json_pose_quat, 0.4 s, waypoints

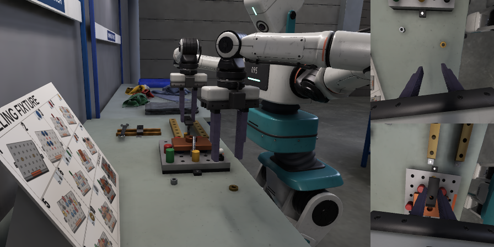R 368 -72 127, 0 -1 -100, -100 6 0, 28. L 348 320 128, 0 0 -100, -99 -12 0, 52. Base. Camera 575 950 372, -18 -95 -25, -98 19 2
{"right": {"position": [0.368, -0.072, 0.127], "rotation": [0.003, 0.685, -0.729, 0.003], "gripper": 0.028}, "left": {"position": [0.348, 0.320, 0.128], "rotation": [0.002, -0.748, 0.664, 0.000], "gripper": 0.052}, "base": [0.000, 0.000, 0.000]}

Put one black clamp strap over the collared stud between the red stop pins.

{"right": {"position": [0.366, -0.067, 0.124], "rotation": [0.002, 0.685, -0.729, 0.001], "gripper": 0.000}, "left": {"position": [0.347, 0.321, 0.128]}}
